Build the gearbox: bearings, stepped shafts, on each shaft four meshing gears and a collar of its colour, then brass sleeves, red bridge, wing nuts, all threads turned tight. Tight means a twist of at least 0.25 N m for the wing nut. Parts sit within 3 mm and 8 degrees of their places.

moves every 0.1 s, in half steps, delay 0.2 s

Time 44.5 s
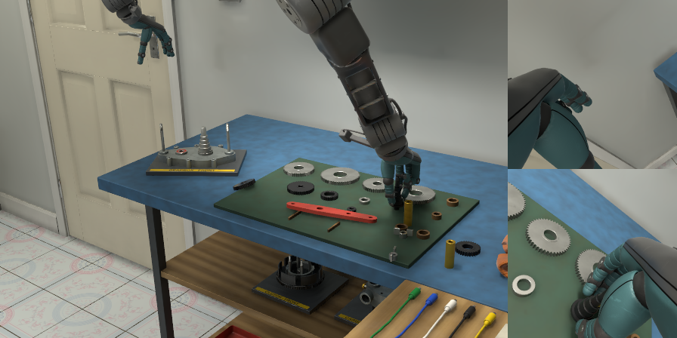C522 R570658587500600501560499580027t515526624i524568625m507568625r490540566e522539523 L420616765500600501430501429096t515512623i521394624m504394625r487393622e361488747

Rt500504500i500496500m500496500
Ri500496500m500496500
Rt500504500i500495500m500496500
Rt500504500i499500500m500500501
R500500500t501509497i499496498m500496498r500500499
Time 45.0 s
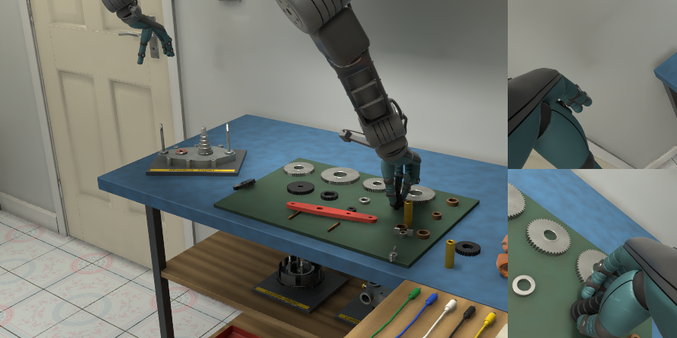C522 R570658587500600501560499580016t515531624i524563625m506562625r490540566e522539523 L420616765500600501430501429096t515512623i521394624m504394625r487393622e361488747

Rt502519493i498491496m499491495r500500497
Rt503526489i498486495m499486493
Rr500500497
Ri498486495m499486493r500500497
R500482500
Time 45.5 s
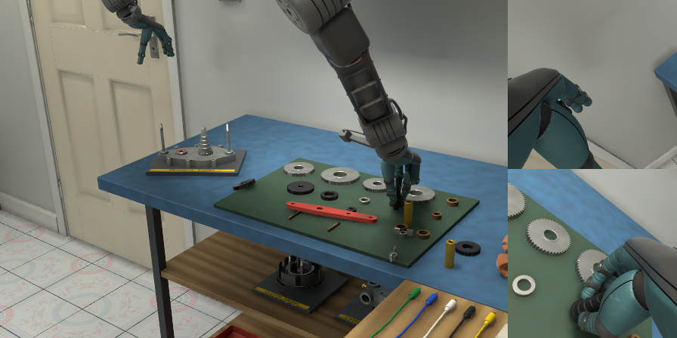C522 R570658587500600501560499580012t515534623i523561625m506562625r490540564e522539523 L420616765500600501430501429096t515512623i521394624m504394625r487393622e361488747

R500454500r500500497
R496424502
R488406508500496500500t502523491r500501497
R462408527500492500500
R430426549500490500500
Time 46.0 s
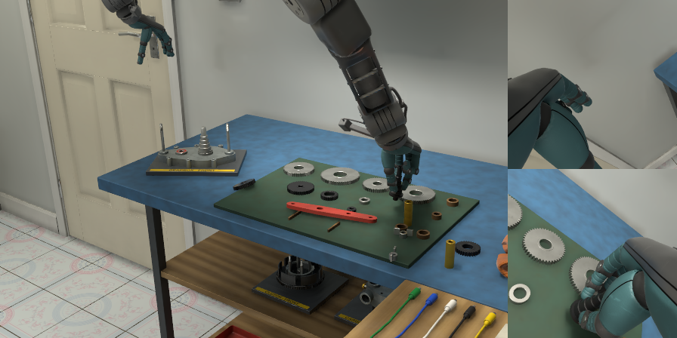C522 R570650587501600501561499580011t515535623i524561625m505561625r490540560e522533519 L420616765500600501430501429096t515512623i521394624m504394625r487393622e361488747

R399454568501488502500r500501498e489484485
R389472575501488502500e489508496
R390480576500486500500e485528501
R388486576500486500500
R386488576501486502500
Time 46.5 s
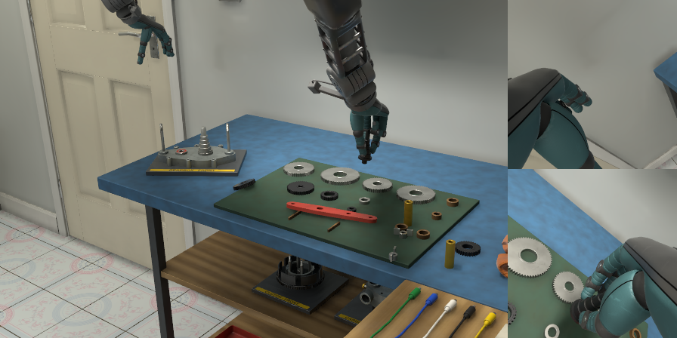C522 R552634599500600501553499584011t515535623i524561625m505561625r490542556e521525514 L420616765500600501430501429096t515512623i521394624m504394625r487393622e361488747

R388486577501488502500
R388486577501488502500
R388486577501486502500
R386486576500486500500
R388486576500488500500
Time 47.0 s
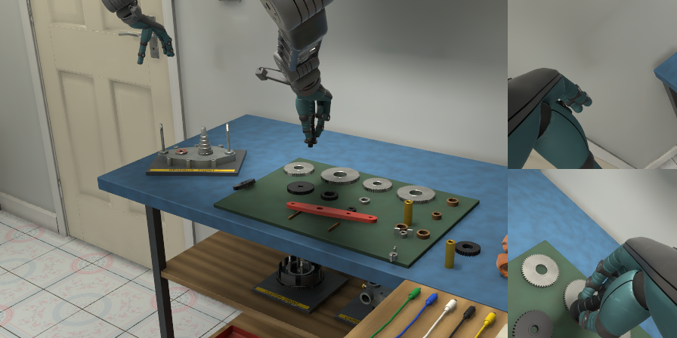C522 R524630618500600501544499590011t515535623i524561625m505561625r490542556e514539516 L420616765500600501430501429096t515512623i521394624m504394625r487393622e361488747

R386486576501488502500e452578547
R388486577501486502500e451576556
R390486576500486500500e448574562
R388486576498488501500e440570569
R388486576499488503500e437564572
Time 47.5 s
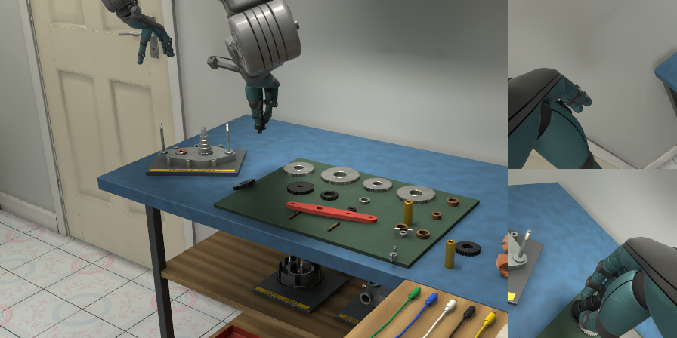C522 R495627638499600501533499594011t515535623i524561625m505561625r490542556e502558526 L420616765500600501430501429096t515512623i521394624m504394625r487393622e361488747

R388486577501488502500t501523491i498485495r500501500e435558577
R388486577500486500500e436552579
R386488576500486500500e434542585
R389500575501488502500e437534583
R397522571501488502500
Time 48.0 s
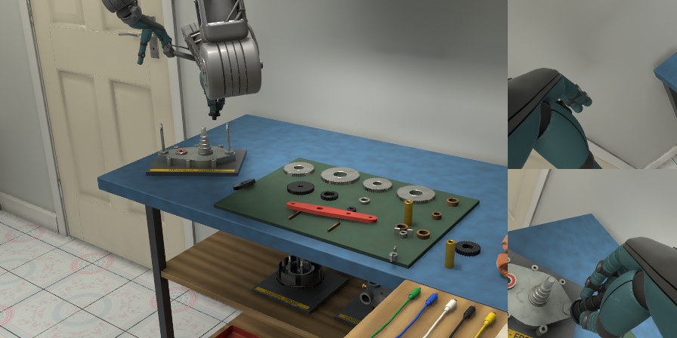C522 R467623657499600500523500597011t514535623i524561625m505561625r490543556e486574545 L420616765500600501430501429096t515512623i521394624m504394625r487393622e361488747

R420546556500490500500
R455566530500492500500
R484578508
R502582499
R502574499t505523491m501486493
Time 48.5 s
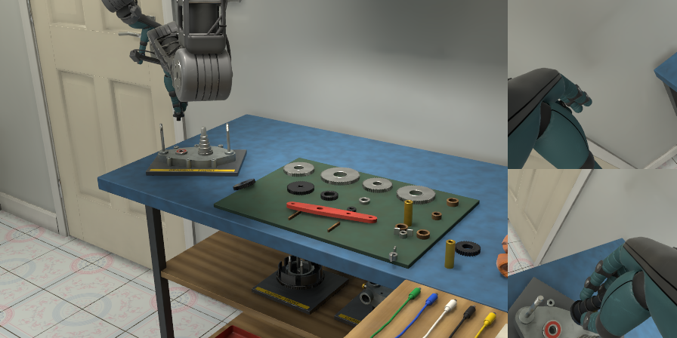C522 R444631673499600500513500599010t513535623i524560625m505561625r490543556e473580562 L420616765500600501430501429096t515512623i521394624m504394625r487393622e361488747

R500566500
R499548498
R502524499
hold
hold
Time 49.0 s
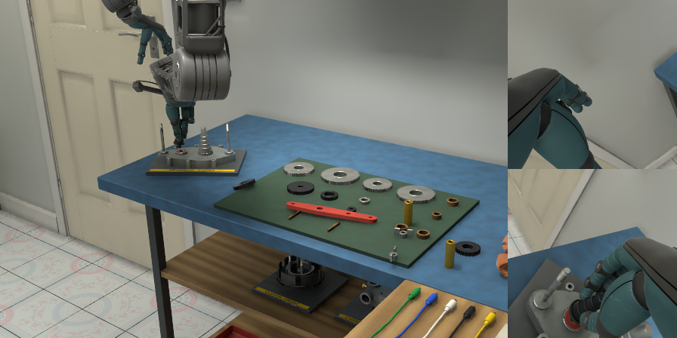C522 R444648672498600500513500599011t514534623i525560625m507561625r490543556e472580564 L420616765500600501430501429096t515512623i521394624m504394625r487393622e361488747

hold
R499498498506500493500
R498498496511500486500
R496498495514500482500
R496498495512500483500e490496489
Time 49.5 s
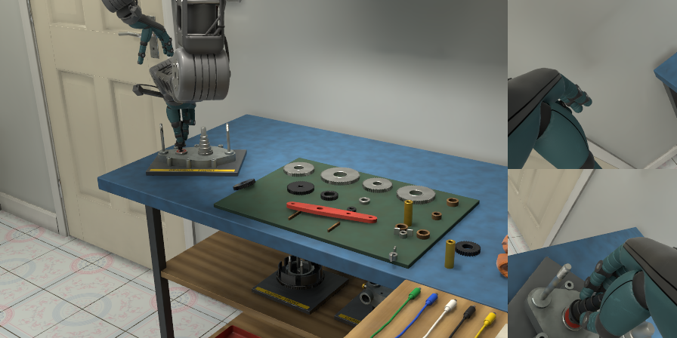C522 R445649673501600503513497599011t514534623i525560625m507561625r490543556e472580564 L420616765500600501430501429096t515512623i521394624m504394625r487393622e361488747

R499498498508500489500t505523490i496486494
hold
hold
hold
R498502501498500496500
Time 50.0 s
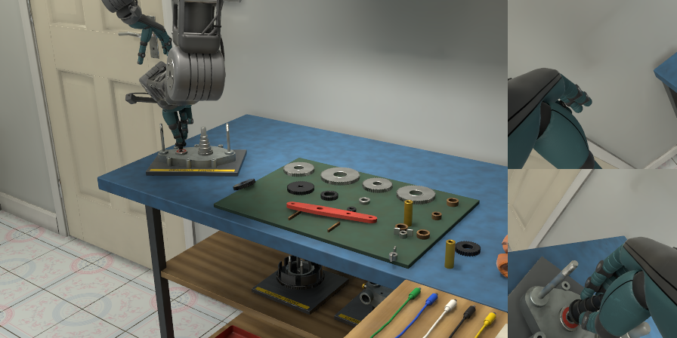C522 R445649672511599510512489599011t515534623i524560625m507560625r490543556e470580561 L420616765500600501430501429096t515512623i521394624m504394625r487393622e361488747

R498504501497500495500
R496502502497500495500
R498502501
R498506501
R500512500
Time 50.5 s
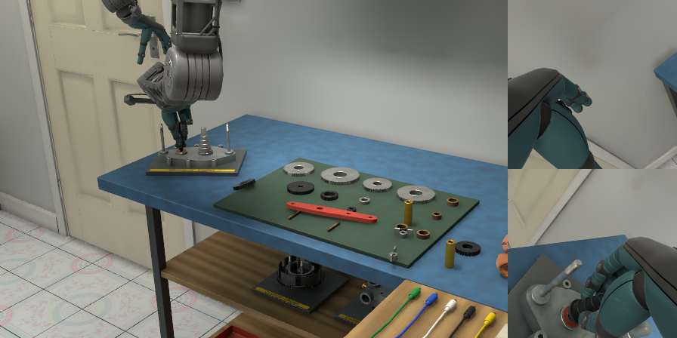C522 R444649672514599508512490599011t515534623i523561625m507560625r490543556e469580562 L420616765500600501430501429096t515512623i521394624m504394625r487393622e361488747

R500516500
R500516500
R500510500
hold
hold
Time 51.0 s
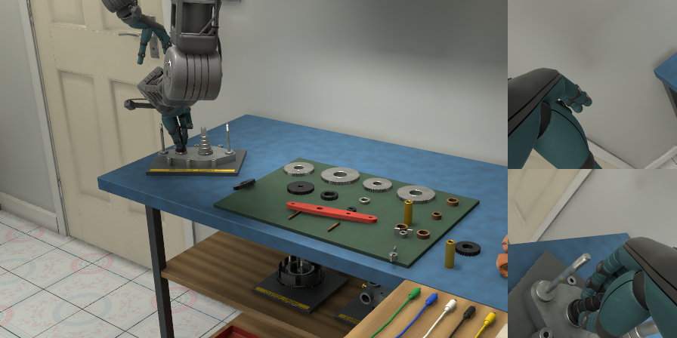C522 R444653672514599508512490599011t515534623i523561625m507560625r490543556e468580563 L420616765500600501430501429096t515512623i521394624m504394625r487393622e361488747

Rt503518494i498489496m499490495
R500500500t501506499i499496499m500496499
Rt500499500i500501500m500501500
Rt500497500i500503500m501504500
Rt500495500i500505500m500506500
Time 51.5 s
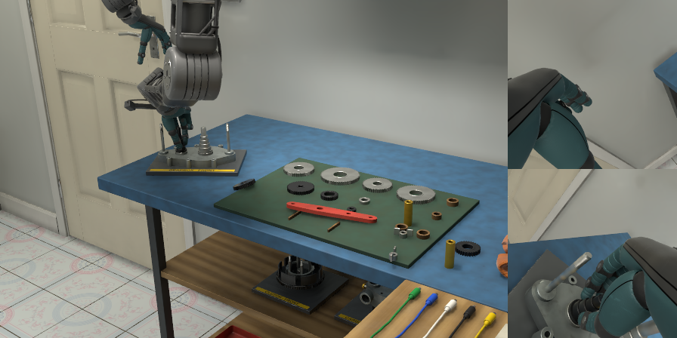C522 R444653672514599508512490599012t515533624i524561625m506560625r490543556e468580563 L420616765500600501430501429096t515512623i521394624m504394625r487393622e361488747

Rt500483500i500517500m500518500r500498504
Rt500483500r500499505
Rt500488500i500511500m500511500r500499505
Ri500503500r500499505
Rr500499505
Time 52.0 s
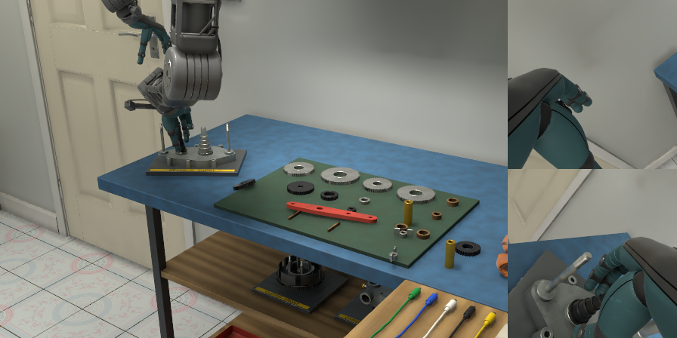C522 R444653672514599508512490599046t515517624i524578625m507578625r490542560e468580563 L420616765500600501430501429096t515512623i521394624m504394625r487393622e361488747

Rr500499504
hold
R500496500
R500472500
R499444498
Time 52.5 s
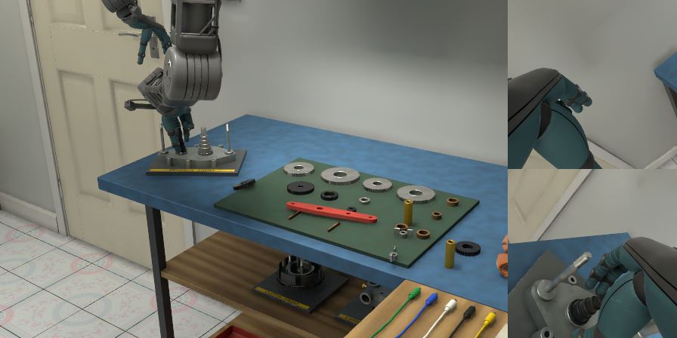C522 R444653672514599508512490599049t515515624i524579625m507579625r490540566e468580563 L420616765500600501430501429096t515512623i521394624m504394625r487393622e361488747

R499420498
R500410500
R507406497500502500500
R518410487499506503500e508496479
R548436462499510503500e527492459
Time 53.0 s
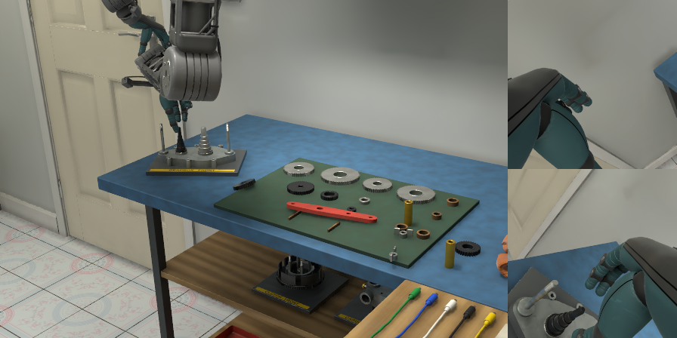C522 R445636672513599509512490599049t515515624i524579625m507579625r490540566e468579560 L420616765500600501430501429096t515512623i521394624m504394625r487393622e361488747

R582468439497514504500
R602500425497516504500
R605516423497516504500
R604526424497516504500
R604528424497516504500e561458433
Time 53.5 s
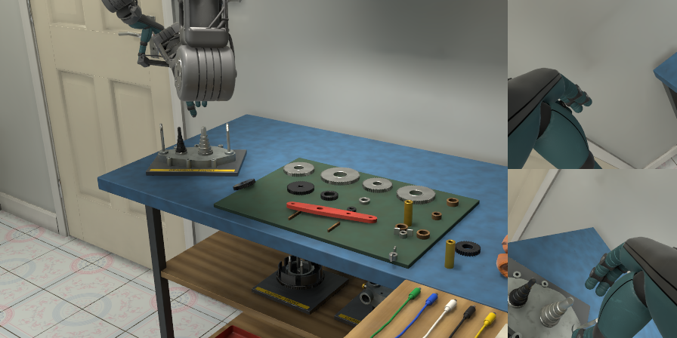C522 R461626659511599506522492597049t515515624i524579625m507579625r490540566e476576547 L420616765500600501430501429096t515512623i521394624m504394625r487393622e361488747

R604528424499516503500e563452437
R604528424499514503500
R601528423497516504500
R602526425497516504500
R602526425498516505500
